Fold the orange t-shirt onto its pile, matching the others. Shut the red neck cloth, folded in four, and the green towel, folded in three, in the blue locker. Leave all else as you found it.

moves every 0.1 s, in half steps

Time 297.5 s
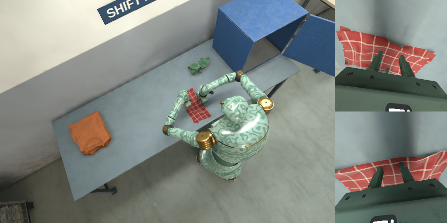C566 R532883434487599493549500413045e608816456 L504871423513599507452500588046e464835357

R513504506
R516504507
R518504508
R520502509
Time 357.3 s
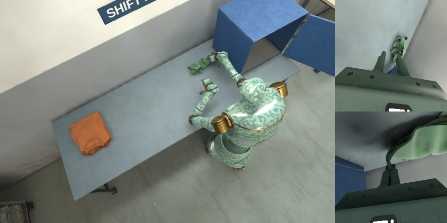C566 R559867549454566560417493444003e621845456 L541857474473562574470422555029e516856382

R503482493
R501494498
hold
hold
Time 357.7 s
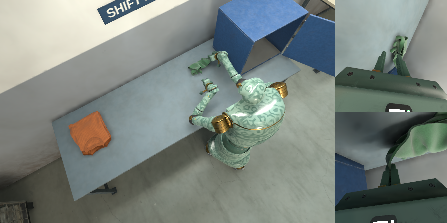C566 R560866549454566559417493445003e620845455 L541857474473562574470422555029e516856382

R501492492498502504500 L496500494499500497500
R502484486497506507500e501508492 L490502489498502495503
R502472477495512511500e503514488 L481504483497506492500
R501462470493516515500e501516483 L475506478497508488505
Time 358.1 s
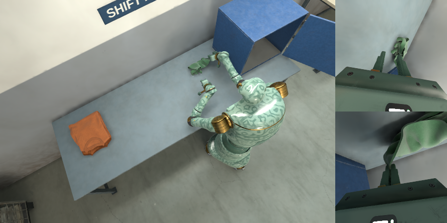C566 R560861545454565561414486450003e621847453 L538858471478564573468424557034e513856380

R502458461490518517500e502518481 L469508473496508485500
R503454460489520519500e505516485 L469508473496510485500
R504454458488520521500e505514485 L470508473496510485500
R504454458489520519500e506512487 L470508473496510485504
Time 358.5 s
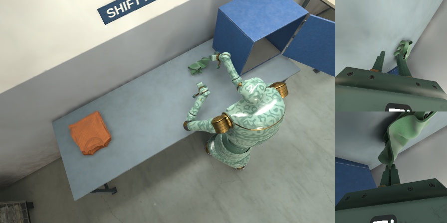C566 R561853538454563562411472463003e621851449 L533860466489568572464429561034e505852370

R502456457489520519500e505512489 L470506473495510482500
R504456458488520521500e504510491 L472506474495510482500
R505458456488520521500e503508493 L474506475494510484500
R505460456489520519500e503506493 L476506476496508485500
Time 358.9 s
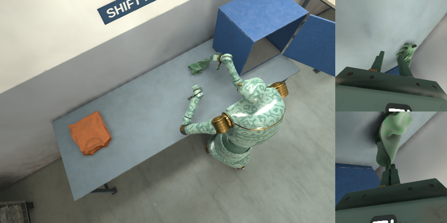C566 R562843528455561565413455481003e622853447 L526862460504572570460437567038e498848360

R505460456489522519500e501504494 L478504477498508486500
R505460456489522519500e498502495 L477504479497508488503
R505462456489520519500e498502495 L479504479496506489500
R505462454488520521500e496500494 L478504481496506489500
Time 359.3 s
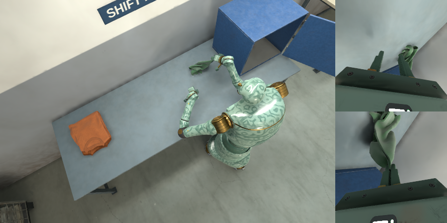C566 R563835518456560567418442498003e622854446 L521863456514573567458443570041e494844352

R507462455488520521500e490500489 L479504479496506489500
R505464454489520519500e483498484 L480504480498506490500
R505466454489522519500e478496481 L480506482498506490500
R505466454489522519500e477496479 L481504483496508489500
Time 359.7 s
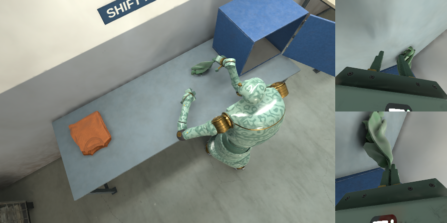C566 R564827509458559569429432515003e619854443 L517865452523573565457448574041e491840347

R507468455489520519500e478494481 L485504484496508489500
R507472459491518516500e481494483 L489500486498506490500
R507478470492514512500e486494487 L492500490
R505484480496510509500e490496493 L494500493499502497500
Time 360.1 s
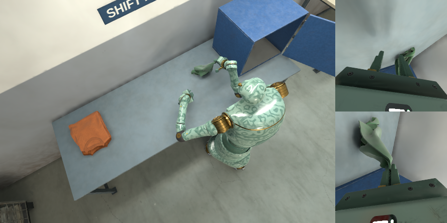C566 R565822501460558571439426527003e616852439 L514865449529572563457451576041e490838344

L497500497499502497500
hold
R501498498
hold
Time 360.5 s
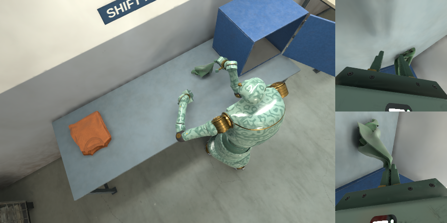C566 R566821500460558571440425528003e615852439 L514865449530572562458452577041e490837343

hold
hold
R500496500 L500496500
R501486498e513488515 L500488500e494478499
R501474498499500502500e525474527 L501474498e493458497
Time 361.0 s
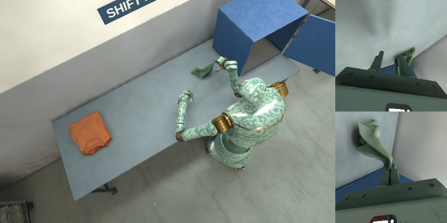C566 R565820500461558571440425528003e616851440 L514864449530572562458452577041e489836344

R502460496e528458526 L501460498e497448497
R502450496e518450515 L503450499e499444497
R501442498e504444502 L501442498e498440499
R501450498e503448497 L501448498e501446498
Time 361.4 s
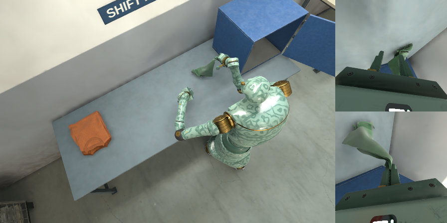C566 R566810500460558571440425528003e619841443 L514854449530572562458452577041e489824343

R501456498e510454498 L501456498e503452497
R503458499e512456499 L502458501e503454497
R502458501e510456498 L500458500e503456497
R500458500e510454498 L500458500e503456497
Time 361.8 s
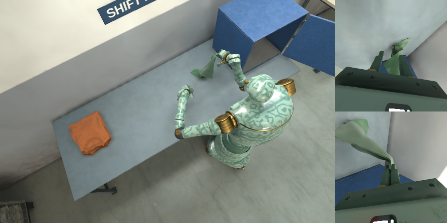C566 R566801500460558571440425528003e621831443 L514844449530572562458452577041e489813343

R500458500e510456498 L501460498e503456497
R501456498e508454497 L501458498e503454497
R500458500e508454497 L500456500e503454497
R500458500e510454498 L500458500e503454499
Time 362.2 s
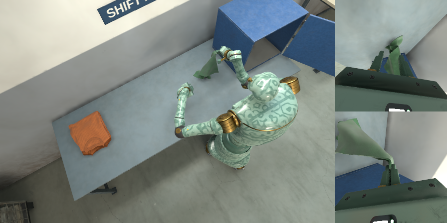C566 R565792500460558571440425528003e622820442 L514836449530572562458452577041e490804343

R502458501e509454500 L500458500e503454499
R502464501e512458499 L502462501e504458500
R500474500e516462498 L502474501e507462499
R500484500e512476499 L500486500e503474497
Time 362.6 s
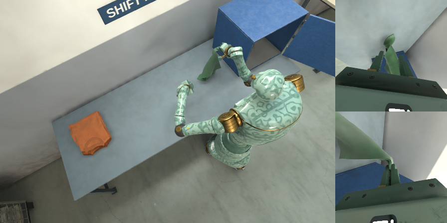C566 R566785501460558571440425528003e625811442 L514829449531572562458452577041e491794343

hold
R500500500
hold
hold
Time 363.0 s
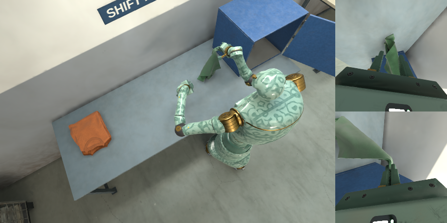C566 R565784501460558571440425528003e626811442 L514828449530572562458452577041e491793343

hold
L501498498
hold
hold
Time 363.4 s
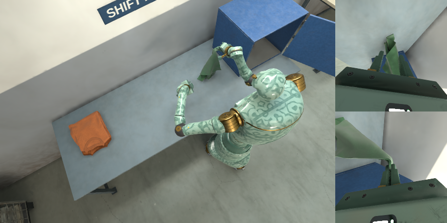C566 R565784501460558571440425528003e626810442 L514828449530572562458452577041e491793343

hold
hold
hold
hold
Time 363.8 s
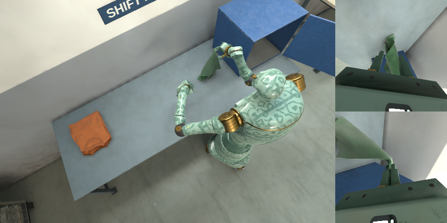C566 R565784501460558571440425528003e626810442 L514828449530572562458452577041e491793343

hold
hold
hold
hold
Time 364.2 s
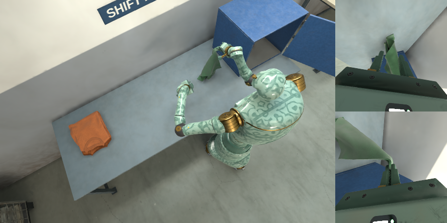C566 R565784501460558571440425528003e626810442 L514828449530572562458452577041e491793343

hold
hold
hold
hold
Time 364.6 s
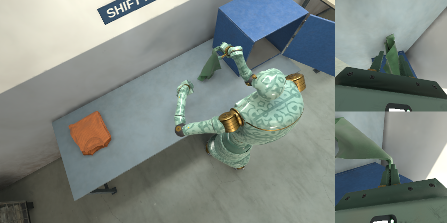C566 R565784501460558571440425528003e626810442 L514828449530572562458452577041e491793343

hold
hold
hold
hold
hold
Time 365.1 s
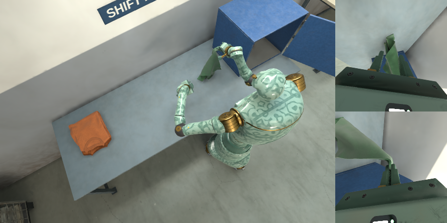C566 R565784501460558571440425528003e626810442 L514828449530572562458452577041e491793343

hold
hold
hold
hold
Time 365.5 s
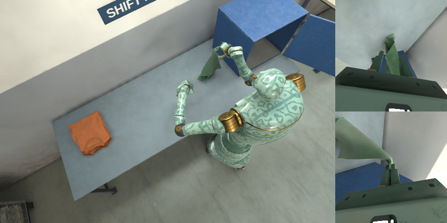C566 R565784501460558571440425528003e626810442 L514828449530572562458452577041e491793343

hold
hold
hold
hold
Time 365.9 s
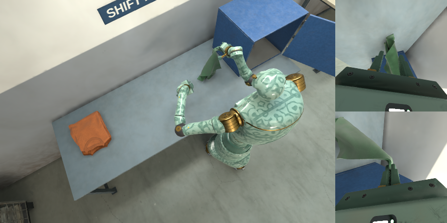C566 R565784501460558571440425528003e626810442 L514828449530572562458452577041e491793343

hold
hold
hold
hold
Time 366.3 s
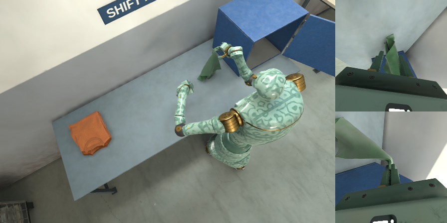C566 R565784501460558571440425528003e626810442 L514828449530572562458452577041e491793343

hold
hold
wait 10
R499496497 L504496500501496498500
R497492497 L508492497502492495500
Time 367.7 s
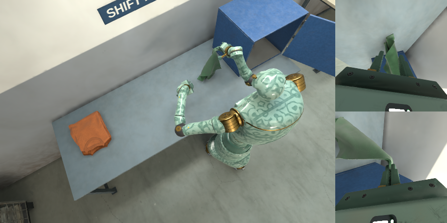C566 R565784500460558571440425528003e625810442 L514827449530572562457452576041e491793342

R494484495502502501500 L513488495505486489500
R489480495502504501500 L515484496505482485504
R487478494502504501500 L518482495506480483500
R487476494502504501500 L520480496508478482504
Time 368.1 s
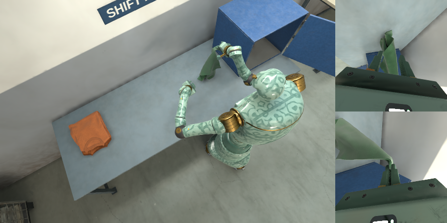C566 R563780500462557573441424528003e622808442 L517824448529567569443455568045e491793339

R487474494504504502500e488482508 L522482495508476482500
R488476492504504502500e491482511 L520480494508476482500
R489476495501504503500e488482508 L520480496506476481500
R485474493501504503500e484480502 L520480496507478479504
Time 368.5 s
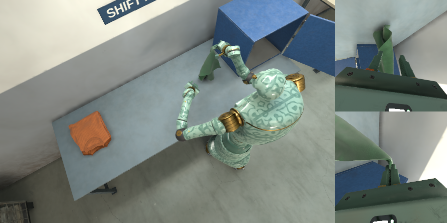C566 R560775499463556575443423529003e619804443 L521820447524559577426460554046e492794334

R485474493502504501500e486480502 L520480496508478482500
R486476492504504502500e490480507 L520480494508476482500
R487476494e491480509 L520482494508476482500
R489476495502504501500e490478508 L520482494508476482500
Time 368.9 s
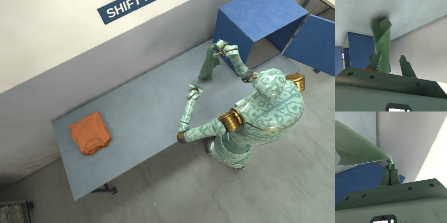C566 R557770497465554577444422529003e617800444 L525816446518551584413469538050e495798331

R487474494502504501500 L520482494506476481500
R485474493504504502500 L519480493506478481500
R487474494 L518480495508478482500
R487476494504504502500 L520482496508476482500
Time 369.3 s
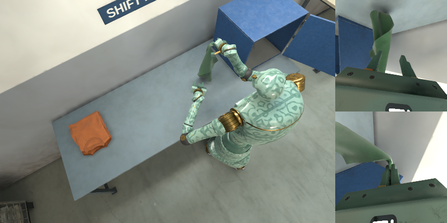C566 R554765496467552578445422529003e614795444 L529812445510544589404480521050e500806330

R487476494 L520482494508476482500
R488476492501504503500 L519482493508476482500
R488474492503504503500 L517482492506478481500
R489478495504504502500 L516484494506480483500
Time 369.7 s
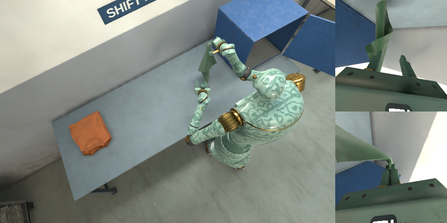C566 R551760495469551580447421529003e610791443 L533808444500539592400494503050e509816331

R493484497 L511488496505484489500
R495490498 L508492497503490493500
hold
L503498499500498500500
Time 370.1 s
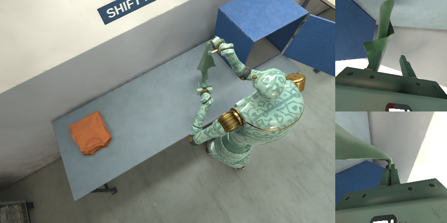C566 R550757495469550581447420529003e609789443 L534806443495536593400500494050e514820332

L500498500
hold
R503498499500502500500
R501498498
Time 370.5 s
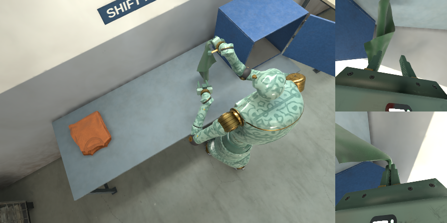C566 R550757495470550581447420529003e609789443 L534806443494537593400500494050e514821332

B500501500
B500505500
B499511500
B498518500
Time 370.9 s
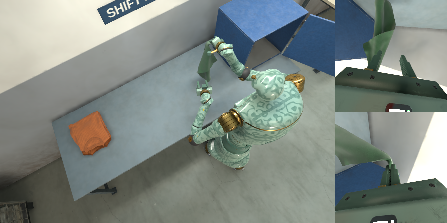C566 R548757494470550581447420530003e607789442 L533806442494537593400500494050e512821331

B497525500
B496531500
B496537500
B496541500
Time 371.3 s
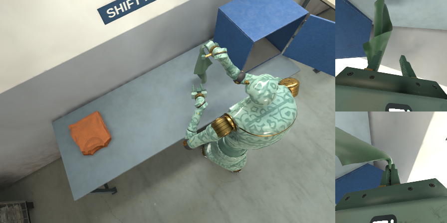C566 R538757486470550581447420529003e596789434 L522806434494537593400500494050e502821324

B495544500
B495546500
B495548499
B495548499
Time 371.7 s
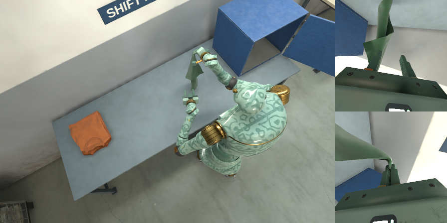C566 R522757474470550581447420529003e580789423 L506806423494537593400500494050e486820312

B495547500
B495545500
B495540500
B496536500
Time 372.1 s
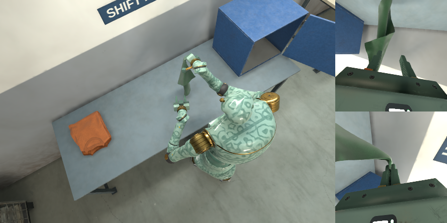C566 R506757463470550581447420529003e565789412 L490806412494537593400500494050e470820301

B496532500
B497525500
B498519500
B499512500
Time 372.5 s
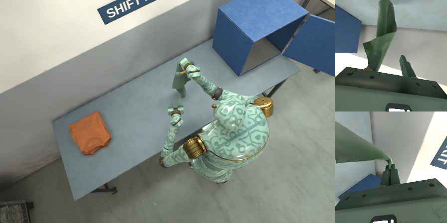C566 R497757457470550581447420529003e555789405 L481806406494537593400500494050e461820295

hold
hold
hold
hold
